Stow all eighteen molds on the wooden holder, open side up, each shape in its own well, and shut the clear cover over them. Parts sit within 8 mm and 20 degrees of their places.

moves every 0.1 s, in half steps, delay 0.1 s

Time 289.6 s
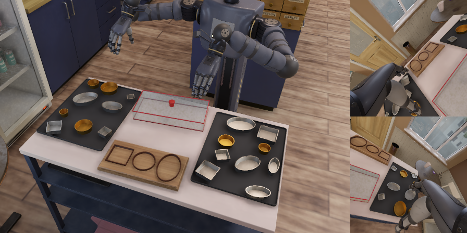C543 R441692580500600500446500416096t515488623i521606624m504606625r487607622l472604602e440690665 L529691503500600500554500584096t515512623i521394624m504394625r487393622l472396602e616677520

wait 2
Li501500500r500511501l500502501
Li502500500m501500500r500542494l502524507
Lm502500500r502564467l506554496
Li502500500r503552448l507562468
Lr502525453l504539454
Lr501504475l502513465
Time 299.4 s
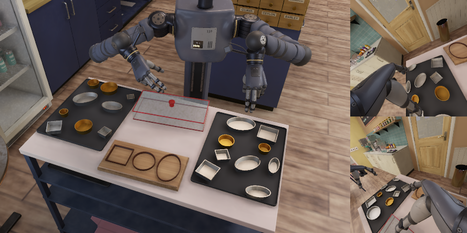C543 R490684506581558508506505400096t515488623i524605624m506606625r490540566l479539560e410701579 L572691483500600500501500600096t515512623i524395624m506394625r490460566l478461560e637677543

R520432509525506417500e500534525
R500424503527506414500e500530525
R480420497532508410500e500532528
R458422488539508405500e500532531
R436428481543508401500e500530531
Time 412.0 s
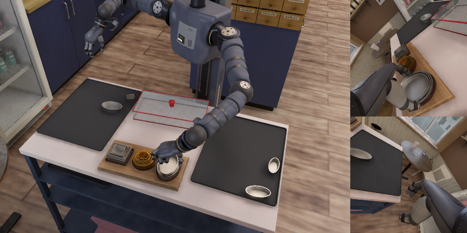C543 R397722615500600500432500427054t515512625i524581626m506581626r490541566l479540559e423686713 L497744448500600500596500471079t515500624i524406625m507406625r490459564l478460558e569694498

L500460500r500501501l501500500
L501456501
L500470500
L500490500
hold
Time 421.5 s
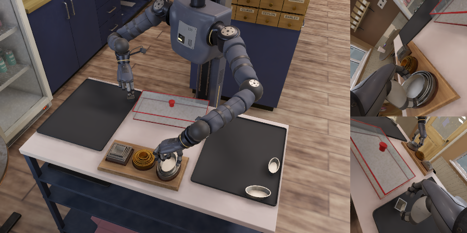C543 R446742560500600500521500402045t515517624i523577626m506577625r490540566l479539559e417725652 L497743448493599486596503472058t515492624i524420626m506419626r490457556l478458551e579693499

Lt500504500i500495500m500496500
Lt500505500i500493500m500492500r500502504l500502504
Lt500501500m500494500l500501503
Lr500502507l501502506
Lr500500504l501500503
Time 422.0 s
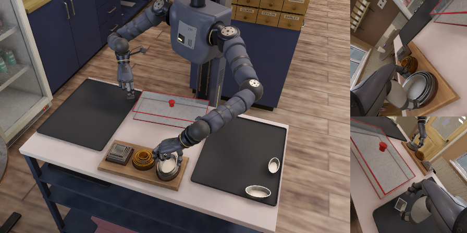C543 R446742560500600500521500402045t515517624i523577626m506577625r490540566l479539559e417725652 L497743448492599486596503472070t515496625i524412626m507411626r490459559l478460554e579693499

Lr500500502l500500503
Lr500500502l500500502
hold
Lr500500502
L500496500r500500502l501500501
L500486500
L500472500
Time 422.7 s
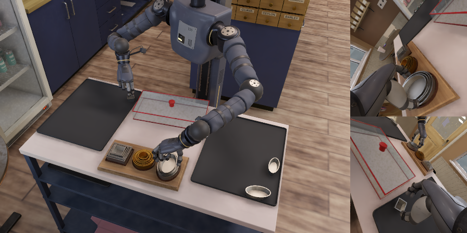C543 R446742560500600500521500402045t515517624i523577626m506577625r490540566l479539559e417725652 L497743448493599486596503472069t515495624i524411626m507411626r490459565l478460558e579693499

L500460500r500501501l500500501
L500454500
L500470500
hold
hold
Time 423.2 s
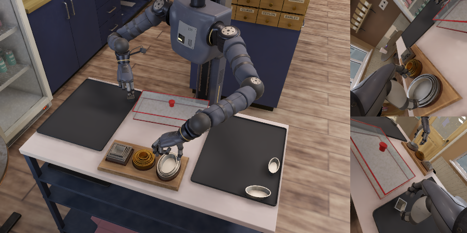C543 R446742560500600500521500402045t515517624i523577626m506577625r490540566l479539559e417725652 L497734448492599486596503472069t515495624i524411626m507411626r490460566l478461560e579690498

hold
hold
L518496496501490501500t500496500i500502500m500504500
L541494488504478501500i500503500
L564494479506464503500e562486514
L579496475507454504500t500498500i500500499m500501499
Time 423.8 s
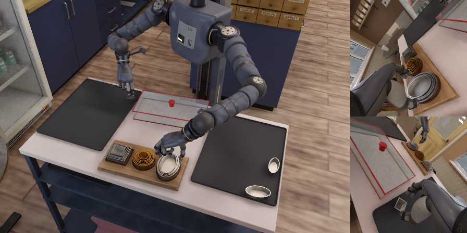C543 R446742560500600500521500402045t515517624i523577626m506577625r490540566l479539559e417725652 L501734447493599487598504479064t515493624i524413626m507414626r490460566l478461560e583690499

L592498471507448504500t500493500i500502500m500503499r500499498l501500498
L598502468507444504500t500499500i500499500m500501500r500499500l501500500
L601504468507442504500i500501500m500499500
L601506468508442503500i500501500m500499500r500500501
L601506468507442501500t500502500
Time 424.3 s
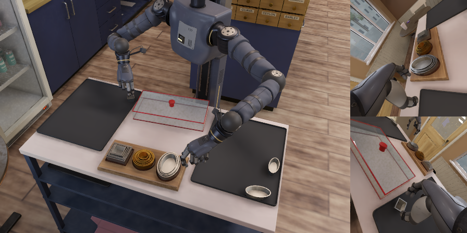C543 R446742560500600500521500402045t515517624i523577626m506577625r490540566l479539559e417725652 L525734439495599491596508528059t515489625i524414626m506416625r490459566l479460559e604686507

L599508467507442501500
L599510467507442501500
L599512467506442500500
L601514468506442500500
L598514468506442500500
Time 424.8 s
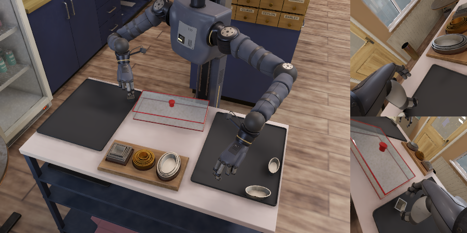C543 R446742560500600500521500402045t515517624i523577626m506577625r490540566l479539559e417725652 L552736430497600495567506574060t515491625i524415626m506416625r490459566l479460560e615682514

L592514471506444497500
L584516474506448497500
L569514476504458499500
L557514481501466499500
L540512486501474499500
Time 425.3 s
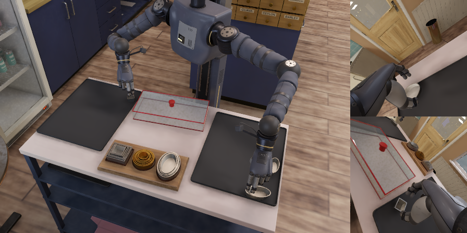C543 R446742560500600500521500402045t515517624i523577626m506577625r490540566l479539559e417725652 L576740422499600499524501597060t515491625i524415626m506416625r490459566l479460560e619681517

L526508492501482499500
L513504496
hold
hold
hold
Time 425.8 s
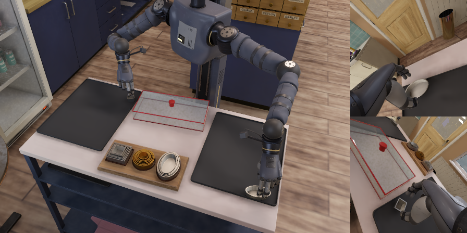C543 R446742560500600500521500402045t515517624i523577626m506577625r490540566l479539559e417725652 L583742420500600500510500599060t515491625i524415626m506416625r490459566l479460560e618682516

L500516500
L500530500
L500536500
L500532500
L500524500
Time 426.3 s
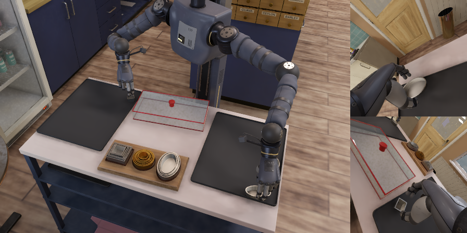C543 R446742560500600500521500402045t515517624i523577626m506577625r490540566l479539559e417725652 L583748420500600500511500599060t515491625i524415626m506416625r490459566l479460560e617682516

L500516503t500496500i500504500m500504500
L499510501t500495500i500505500m500505500
Lm500505500
L500502500t500496500i500505500m500505500
Lt500496500i500505500m500505500
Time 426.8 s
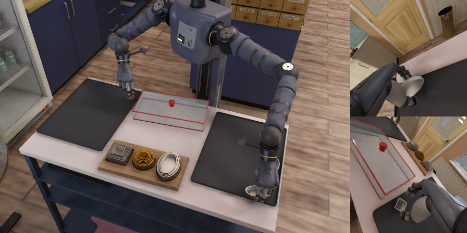C543 R446742560500600500521500402045t515517624i523577626m506577625r490540566l479539559e417725652 L583752420500600500511500599051t515487625i524420626m506420625r490459566l479460560e617683515

Lt500496500i500505500m500505500
Lt500501500i500505500m500499500
Lt500496500i500501500m500501500
L500496500t500491499i500503499m500503499r500500497l500500498
L500482500t501486498i499504499m500506499
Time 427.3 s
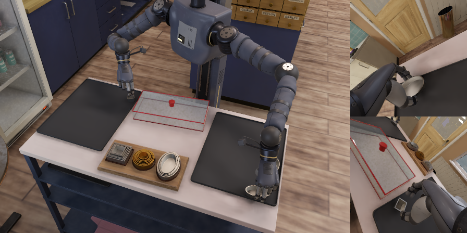C543 R446742560500600500521500402045t515517624i523577626m506577625r490540566l479539559e417725652 L583752420500600500511500599047t515486625i524424626m506423625r490459566l479460560e617683515

L500464500t501488498r500500497l501500497
L500448500t501488498i499507499m500507498r500500497
L499442501r500500497l501500498
L501462501r500500497l500500498
L500486500m499506499r500500497l500500498
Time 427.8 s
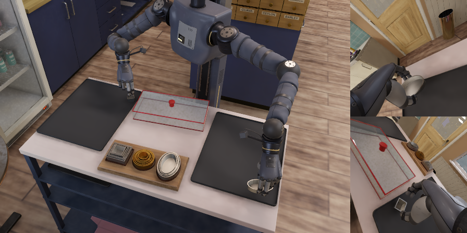C543 R446742560500600500521500402045t515517624i523577626m506577625r490540566l479539559e417725652 L583741420500600500511500599045t515484624i524424625m507424625r490460562l479460556e618681516

hold
Lr500499497l500499498
hold
hold
L482494507500510500500r500499498l500499498
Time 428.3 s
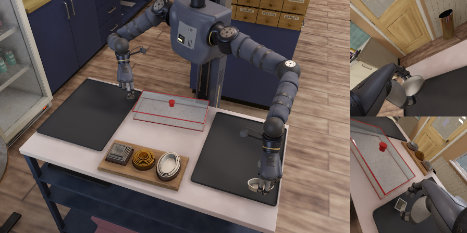C543 R446742560500600500521500402045t515517624i523577626m506577625r490540566l479539559e417725652 L583740420500600500511500599045t515484624i524424625m506424625r490459558l479459553e618681517

L462488513500524500500
L439484521500536500500
L422484526500546500500r499499499
L409486531500554500500
L404488531500558500500
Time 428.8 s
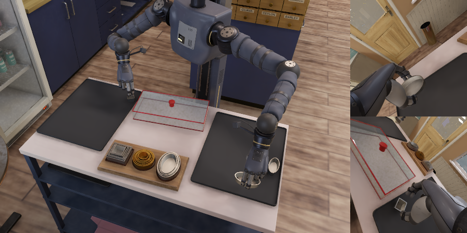C543 R446742560500600500521500402045t515517624i523577626m506577625r490540566l479539559e417725652 L568737425500600500540500592045t515484624i524424625m506424625r490458556l478458551e618681516

L401488531500558500500
Re501500499 L401490533500558500500e468506476
L401492533500558500500e462504473
L401492533501558501500
L401496533501560501500
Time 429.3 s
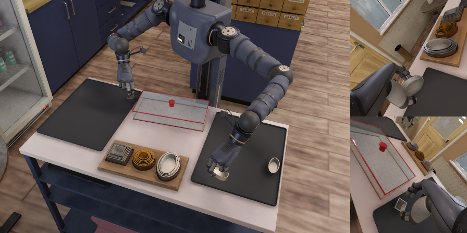C543 R446742560500600500521500402045t515517624i523577626m506577625r490540566l479539559e417725652 L541734434501600500582500558045t515484624i524424625m506424625r490458556l478458551e610683510

L399496532499560501500
L399498532500558500500
L402500532500558500500
L406502531500554500500
L415502528500550500500
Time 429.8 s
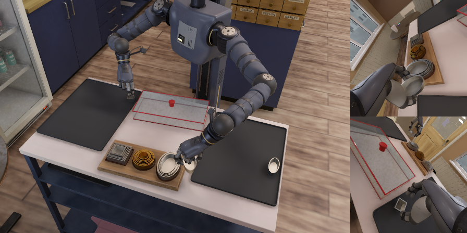C543 R446742560500600500521500402045t515517624i523577626m506577625r490540566l479539559e417725652 L514734442500600500600500506045t515484624i524424625m506424625r490458556l478458551e592688501

L429502525500542500500
L442504521500534500500e435500488
L457506514500526500500e451498495
L473506510500518500500
L487504504
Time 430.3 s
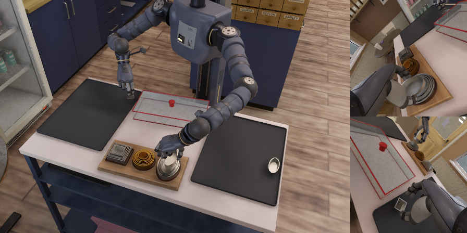C543 R446742560500600500521500402045t515517624i523577626m506577625r490540566l479539559e417725652 L498735448500600500596500473045t515484624i524424625m506424625r490458556l478458551e572689497

hold
hold
hold
L500510500
L500522500500502500500
L500526500
